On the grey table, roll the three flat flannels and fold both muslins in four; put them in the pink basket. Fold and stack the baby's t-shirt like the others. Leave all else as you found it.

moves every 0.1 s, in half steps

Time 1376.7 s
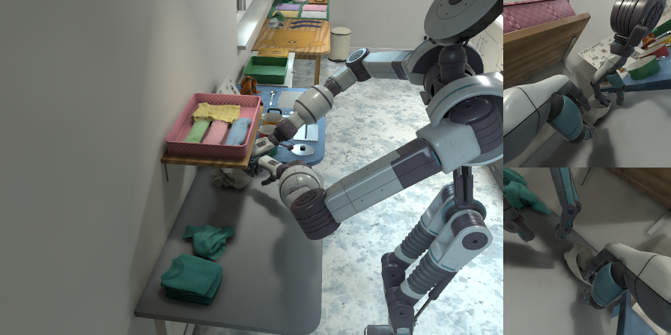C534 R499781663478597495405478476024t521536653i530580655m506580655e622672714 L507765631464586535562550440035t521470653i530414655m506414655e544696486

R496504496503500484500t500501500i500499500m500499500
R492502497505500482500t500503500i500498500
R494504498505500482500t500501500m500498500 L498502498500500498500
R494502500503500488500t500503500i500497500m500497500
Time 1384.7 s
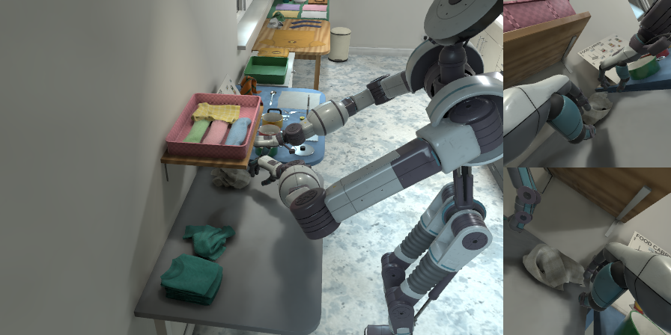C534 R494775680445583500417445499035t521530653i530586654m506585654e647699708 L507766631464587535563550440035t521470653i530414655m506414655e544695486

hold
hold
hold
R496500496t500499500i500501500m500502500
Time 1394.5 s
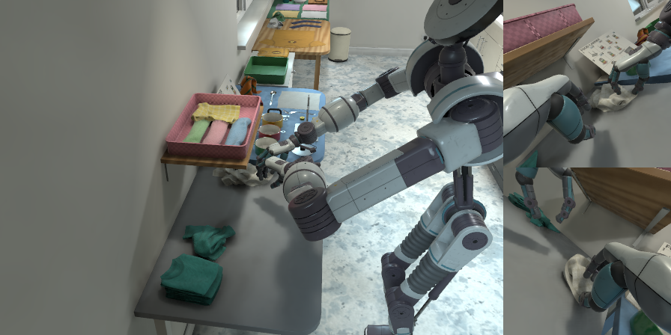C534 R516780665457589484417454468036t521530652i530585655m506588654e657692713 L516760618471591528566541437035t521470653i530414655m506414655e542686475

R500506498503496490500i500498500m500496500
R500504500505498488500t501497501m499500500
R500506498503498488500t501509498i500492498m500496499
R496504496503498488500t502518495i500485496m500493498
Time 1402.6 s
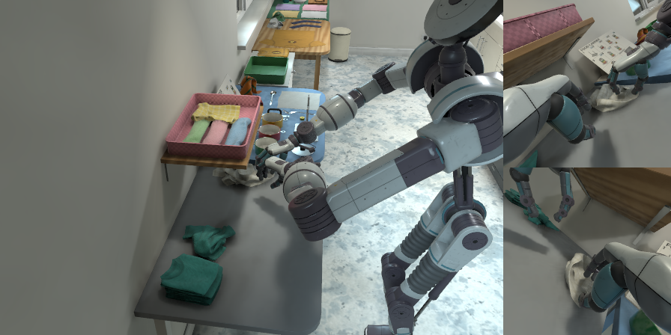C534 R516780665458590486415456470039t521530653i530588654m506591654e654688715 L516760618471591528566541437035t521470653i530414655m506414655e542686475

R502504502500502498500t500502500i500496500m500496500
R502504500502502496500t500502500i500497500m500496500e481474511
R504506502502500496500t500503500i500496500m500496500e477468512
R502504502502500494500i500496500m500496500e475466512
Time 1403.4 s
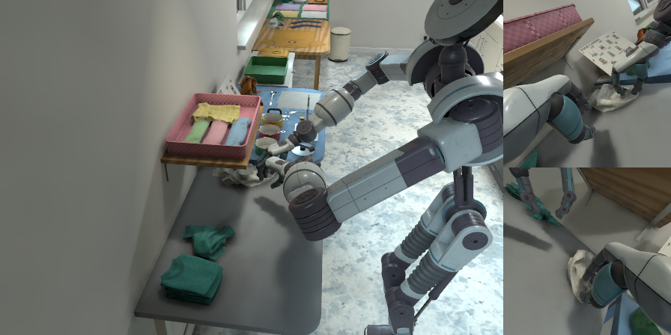C534 R518781666466593489412464471020t521539652i530578654m506580654e644676719 L517760618471591528566541437035t521470653i530414655m506414655e542686475

R500504500503500486500t500499501i501500500m500499500
R502504502503500486500t501509498i500493498m500497499
R498504502505500484500t502519493i499485495m500493497
R496504500505500484500t503522492i499484495m500492497e442450498
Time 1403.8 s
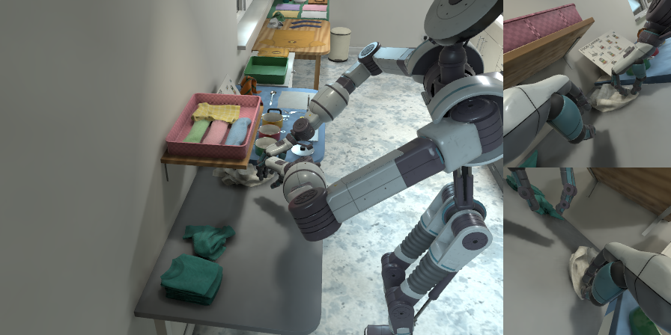C534 R518783666475596491408473470002t522549650i530569652m506575653e634666720 L517760618471591528566541437035t521470653i530414655m506414655e542686475

R494500498507500483500t501512496i500492498
R498502498507500483500t501505499i500495499m500498501e441448492
R494500496507500481500t501501500i500497499m500500501e433444489
R494502498506500478500t501498501i500498500m500501502
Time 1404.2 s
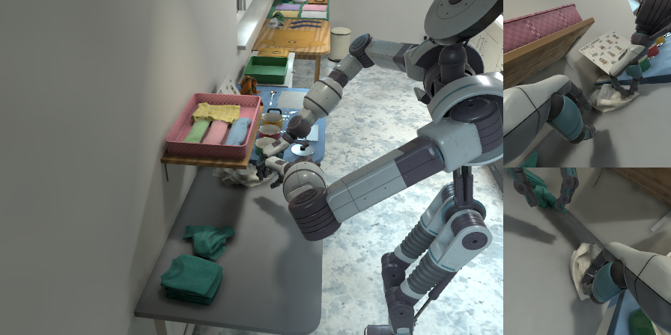C534 R518783666486599496406485469000t522553649i530568653m506571652e623656719 L516759618470591528566541437035t521470653i530414655m506414655e542686475

R494502496506500476500t500487504i500508502m500505502e410430474
R492498499507500479500
R496500500505500486500m500504501
Rt499495501
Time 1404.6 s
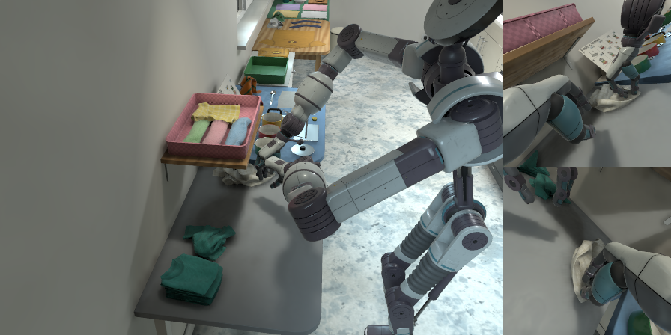C534 R517783666499600499405499469012t522543653i530575654m506575654e609645714 L516760618471591528566541437035t521470653i530414655m506414655e542686475

hold
Rt499497500i500501500
hold
hold
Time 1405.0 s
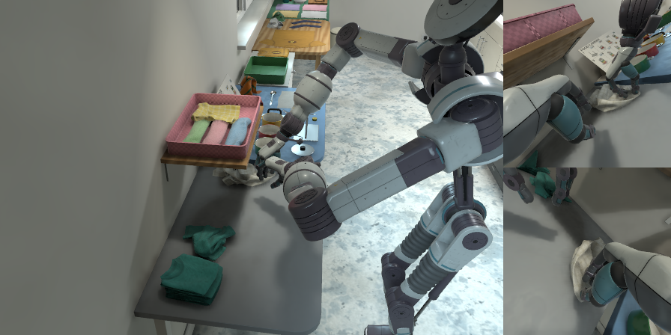C534 R518783666500600500405500469015t521540653i530575654m506576654e608644714 L517760618471591528566541437035t521470653i530414655m506414655e542686475

R510502495500502500500t500498501 L506500496500502500500
R520502493i501502501e525514510 L513500491500504500500
R528502492500504500500e533518514 L517502489500504502500
R528502494500504500500e533518514 L517502489502504502500
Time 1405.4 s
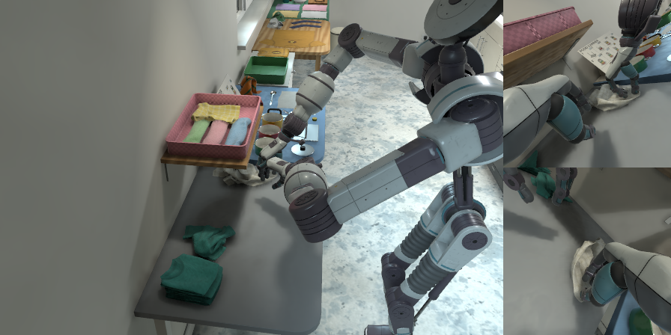C534 R520783665500600500404500471016t521540653i530576655m506576654e612645715 L518760616471591529564541436035t521470653i530414655m506414655e542686473

R528502494500504500500i500501500e533518514 L517504489502504500500
R526502494500504500500e535518514 L515502489500504500500
R526504492500504500500e535520512 L515502489500504502500
R526502492500504500500e533518510 L515502489500504502500
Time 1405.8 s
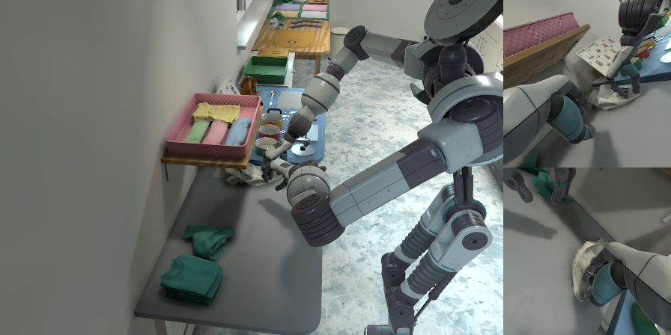C534 R526783664500600500404500473016t521540653i530576655m506576654e618649718 L522760614471591531562542434035t521470653i530414655m506414655e544687470

R526502494500506500500t501498500i499500500 L517502489502504500500
R526502494 L517500489502504500500
R526502494500504500500t501499500 L517502489502506500500
R526502494500504500500i500499500 L515502491
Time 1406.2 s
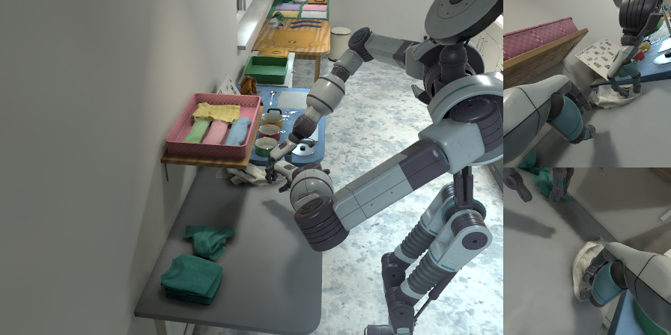C534 R531783662500600500403500476016t522540653i529576655m506576654e624651720 L526760612472590533560543433035t521470653i530414655m506414655e545687466

R526502492500504500500 L515504491500504502500e501500488
R526502492500504500500 L517504489500504502500
R525502490500506500500i501500500 L519504487502504502500
R527502490500506500500 L519502487502504502500
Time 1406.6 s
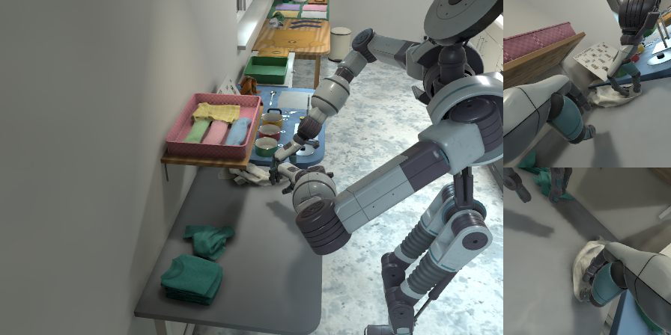C534 R536783661500600500402500480016t522540653i530576655m506576654e628653721 L529761610471590534557544431035t521470653i530414655m506414655e546688463

R527502488500506500500t500499501 L521506487502504502500
R525504488 L521506489502506502500
R525502488500504500500 L521506489
R525502488498506500500t500499500 L519506487502504502500e511504483
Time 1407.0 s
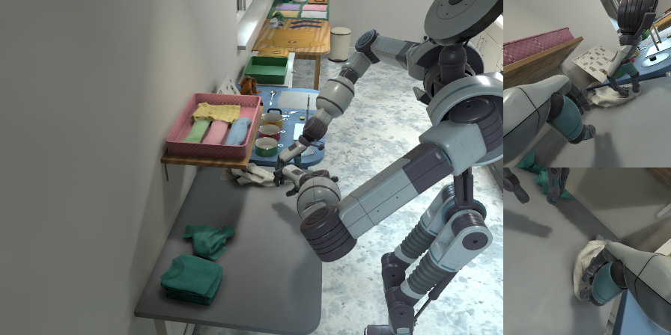C534 R541783658500600500401500483015t521541654i530576655m506576654e632654722 L533762607471589536555546430035t521470653i530414655m506414655e549690460

R525504488500506500500 L521506487504504502500e511504481
R525502488500506500500t500498500 L521506487504506502500e513506481
R527502486500506500500 L521506489
R527502486498506500500 L521504489502504502500
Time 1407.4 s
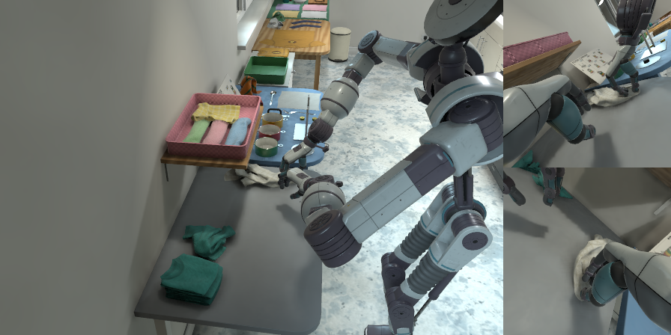C534 R547783656500600500401500487015t521541653i530576655m506576654e636655723 L538763604472588539552548429035t521470653i530414655m506414655e551691456

R525502488500504500500 L521504489502504502500
R525502488500506500500e508502501 L521506487504506502500
R525502488500506500500t501498501e508502501 L519506487
R525502486500506500500e508504501 L521506487502504502500
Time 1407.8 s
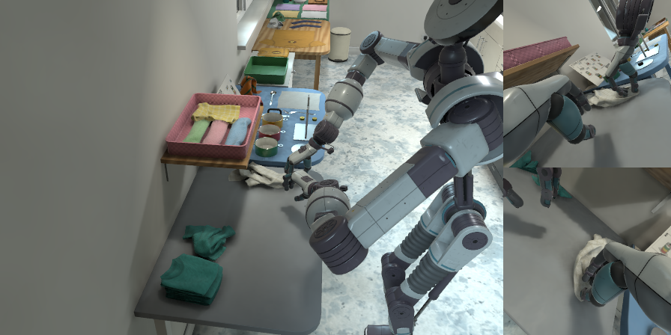C534 R552783653500600500400500491015t521541653i530576655m506576654e638656723 L542764602472586542549550429035t521470653i530414655m506414655e555693452

R527504488500504500500e510506501 L521506489502504502500
R527504488500506500500e510506501 L521508487502506502500
R527504488500506500500e510506501 L519506487502504502500
R525504486500506500500t500497500e508506499 L519506489504504502500
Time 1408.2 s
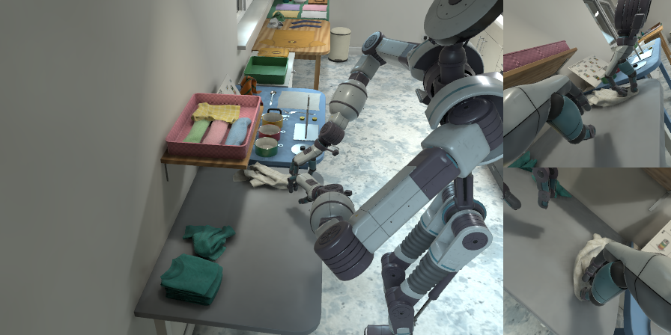C534 R557783651500600500400500495014t521541653i530576655m506576654e640657723 L546765599472585544546552428035t521470653i530414655m506414655e558695448

R525504488500504500500e508506499 L520508493504504502500
R527504488500504500500t500496500e506504500 L518508493504504502500
R525504488500504498500e506504502 L518508495504504502500
R525504488500506498500t501497501e506506500 L518508497504504504500
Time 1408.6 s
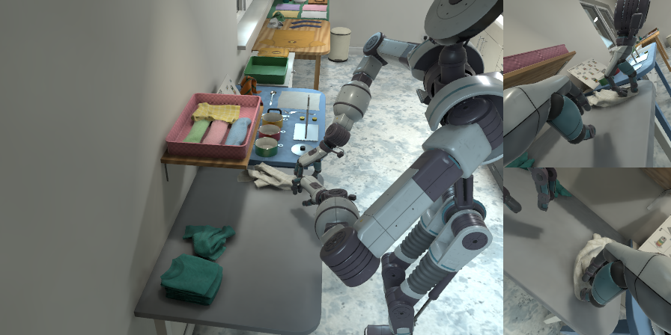C534 R562783648500600500400500498016t521540653i530576655m506576654e642657723 L550766598472584547543555428035t521470653i530414655m506414655e561697446

R525504488500506498500i499500500e506506500 L518508497504506504500
R527504490e506502502 L518508497504504502500
R527504490500504498500 L518510497504504502500
R525504488500506498500 L518510497504504502500
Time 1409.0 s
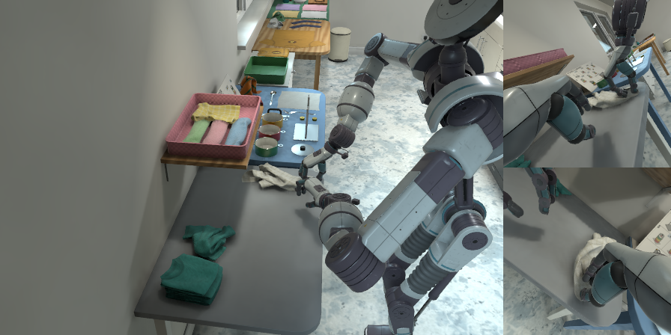C534 R567783646501600500400501502015t522540653i529576655m506576654e643658724 L554768598472582550540557429035t521470653i530414655m506414655e565700444

R525504490500506498500 L514506497504504504500
R525504488500504498500 L516508497504504502500
R527504490500504498500m500500501 L516508497504504502500
R525504490500504498500i501500500 L516508497504504502500
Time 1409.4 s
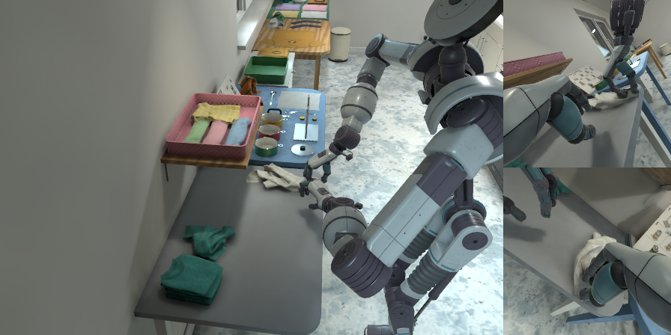C534 R572783644502600500400502505016t522539653i529576655m506576654e645659724 L557769597472580553537560429035t521470653i530414655m506414655e568703442

R524504492500504498500t500499501 L514508499504504502500
R521504491 L512506501504502502500e510508497
R520504493500502500500t500501500 L510504501504502502500
R520504493 L510504503504502502500
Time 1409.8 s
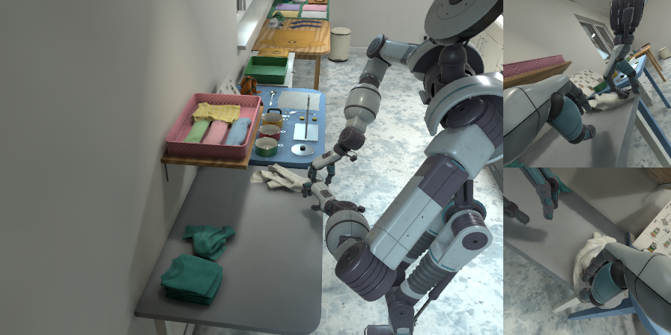C534 R576783642502600500400502507017t522538654i530576655m506575655e646660724 L560770597472578556535563430035t521470653i530414655m506414655e571705441

R522506493500502500500t500502499 L510506501
R516504495 L506502502502502502500
hold
Ri499500500m500501500
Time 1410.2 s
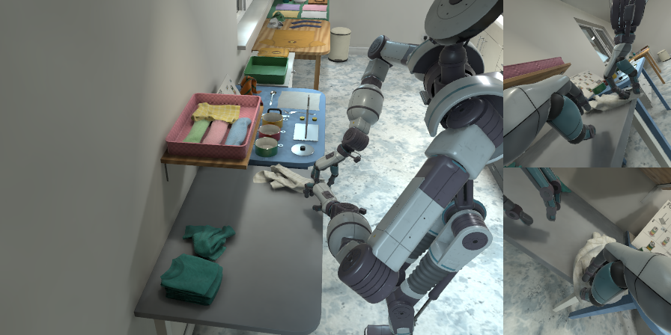C534 R579783641501600500400501508015t522540653i530576655m506575655e647660724 L561771597472577558533564431035t521470653i530414655m506414655e572706441

hold
R500500500500500500500
hold
hold
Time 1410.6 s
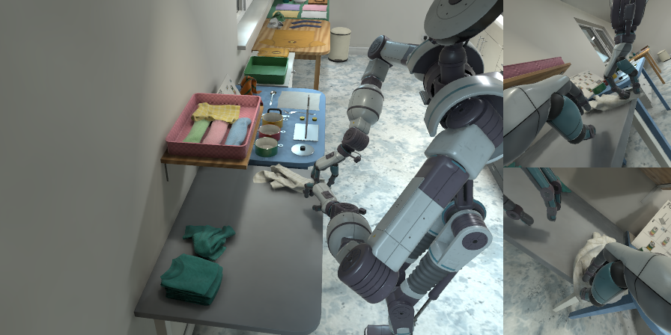C534 R580783641501600500400501508015t522541653i529576655m506576654e647660724 L561771597472577558533564431035t521470653i530414655m506414655e572706441

hold
hold
R500504500 L502500502
R502506500500500498500 L504498504
R502506500i501500500
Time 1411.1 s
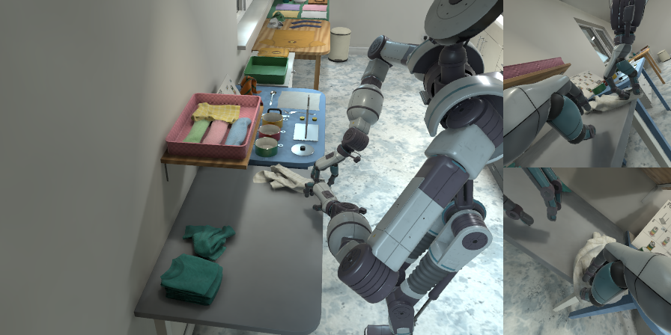C534 R579783641502600500400502508015t522541653i529576654m506576654e647660724 L561770598472577558533564431035t521470653i530414655m506414655e572706441

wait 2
Rt499499500i500501500
R504498500500500496500t499497500i500504501m500503501
R504490500499500492500t500498500
R504486500t500496500i500505500m500506500
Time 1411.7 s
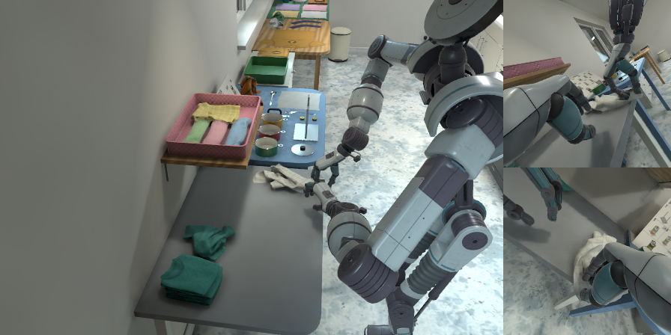C534 R580782641504600500400504508019t521538653i530578655m506578655e647660724 L561771598472577558533564431035t521470653i530414655m506414655e572706441

R504484498t500499500i500501500m500502500
R510490497500500500500t500496500i500503500m500503500
R510494499500500504500t500498500i500501500m500500499
R512498499500500506500t500495500i500504500m500504500
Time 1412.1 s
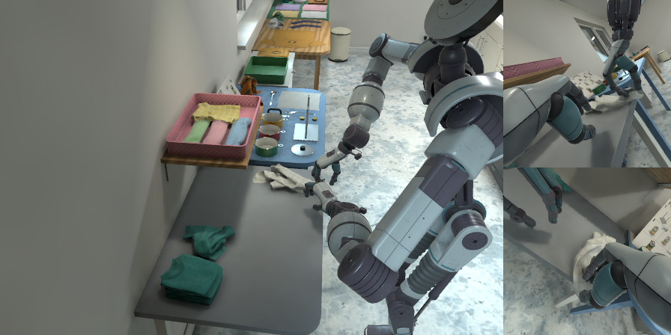C534 R581780641504600500400504508026t521535653i530581655m506581654e649659724 L561770598472577558533564431035t521470653i530414655m506414655e572706441

R512500499501500508500t500499500i500501500m500501500
R510500499501500510500t500496500i500503500m500503500
R510502499501500510500t500499500i500501500m500501500
R512502499501500512500t500496500i500504500m500504500
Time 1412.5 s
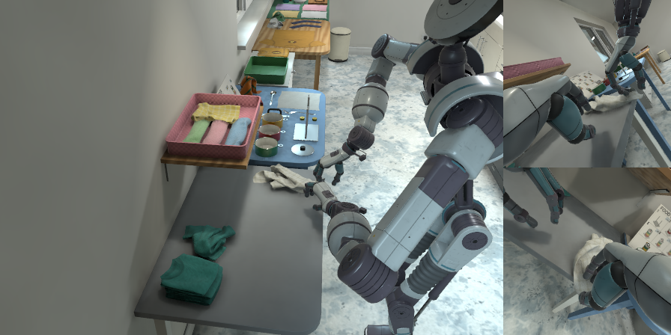C534 R583780641498600500400497508032t521532653i530584655m506584654e652659724 L561770598472577558533564431035t521470653i530414655m506414655e572706441

R512502499501500514500t500499500i500501500m500501500
R514504499501500518500t500496500i500504500m500504500
R514506497502500522500t500499500i500501500m500501500
R514510499502500526500t500496500i500504500m500504500
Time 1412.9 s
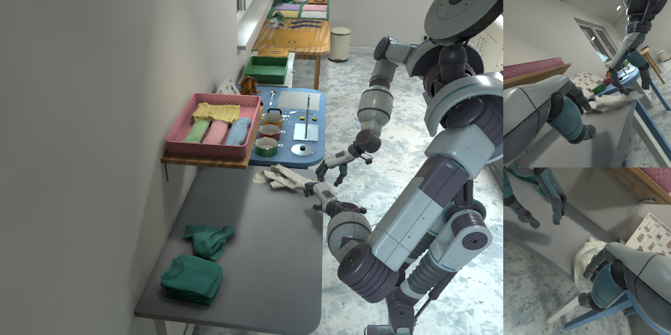C534 R585780640485599501401485508038t521529653i530588655m506588654e654661724 L561770598472577558533564431035t521470653i530414655m506414655e572706441

R510510499502500530500t501499500i500501500m500501500
R508514499504500532500t501496500i500504500m500504500e491532493
R506514500504500534500t500493500i500506500m500506500
R502516500502500536500t500493500i500506500m500506500
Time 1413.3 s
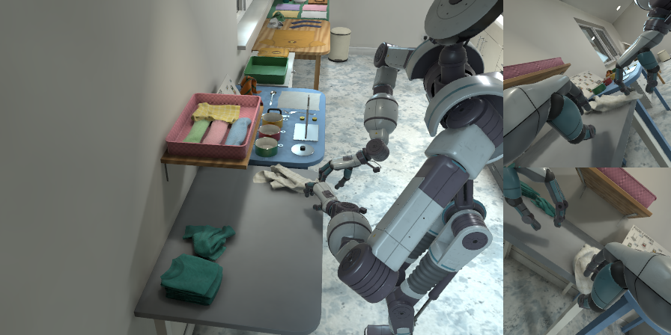C534 R586782640464593503407464508047t521525653i530592655m506592655e654668723 L561770598472577558533564431035t521470653i530414655m506414655e572706441

R502516500502500536500t500495500m500504500
R500516500502500534500
R500516500504500534500
R496516500504500534500e476556476
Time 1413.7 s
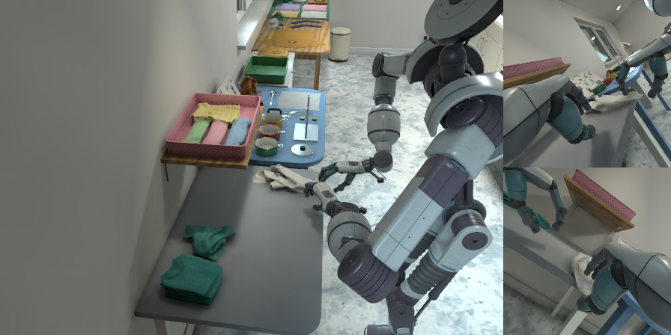C534 R585784641443582505418443507056t521520653i530596655m506596655e652677719 L561770598472577558533564431035t521470653i530414655m506414655e572706441

R494516500504500536500
R486514501502500534500
R486514501502500530500t500501500i500499500m500499500
R480510501504502522500
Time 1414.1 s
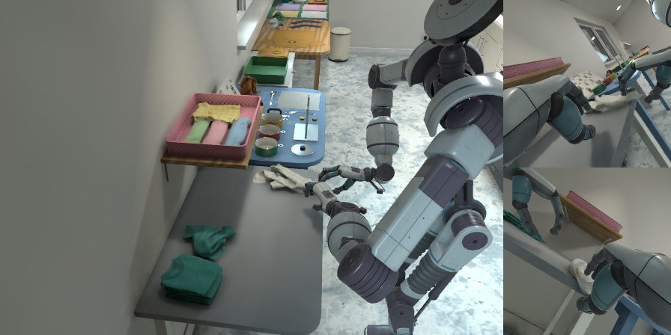C534 R583786641425566506434425506055t521520653i530596655m506596655e648688714 L561770598472577558533564431035t521470653i530414655m506414655e572706441

R480506503503502514500t500503500i500497500m500498500
R484500505m500499500
R494498506t500509499i499494499m500497499
R500496504t500502500i500497500m500497500
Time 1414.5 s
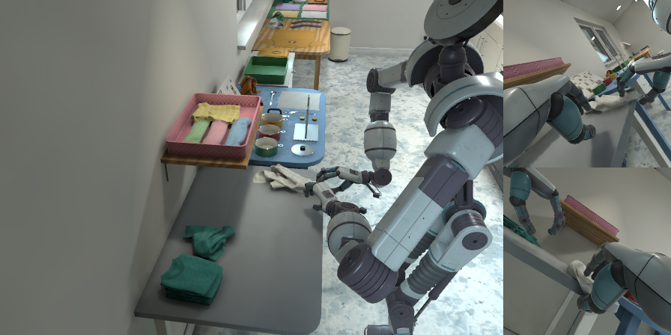C534 R580787641422562507439421505048t521524653i530592655m506594654e646690713 L561770598472577558533564431035t521470653i530414655m506414655e572706441

R504494502t500503500i500496500m500498500
Rt501512498i500491498m500495499
Rt500500501i500501500m500498500
Rt500496501
